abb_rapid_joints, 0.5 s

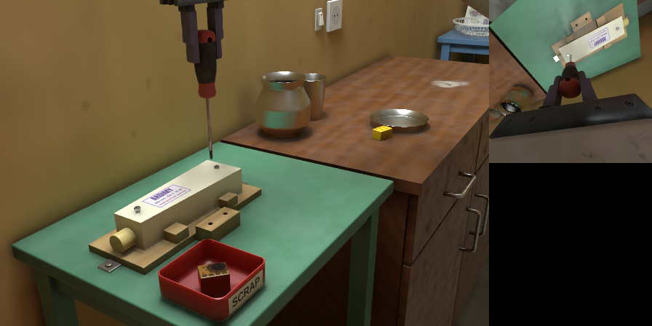R joints 28 114 -81 83 -67 102 74, 750 159 1028, 0 0 -100, 25 97 -1, 31. Torso joints 535. Base. Camera 243 770 1179, 54 -75 -39, -82 -57 -3
MoveAbsJ [28.4,114.0,-80.6,83.4,-66.7,101.6,73.9], vmax, fine, tool0;
g_MoveTo 30.9;
Set_torso [535.4];
Set_base [0.0,0.0,0.0];

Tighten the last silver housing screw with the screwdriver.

MoveAbsJ [20.4,109.3,-76.5,79.8,-72.6,106.3,12.5], vmax, fine, tool0;
g_MoveTo 21.4;
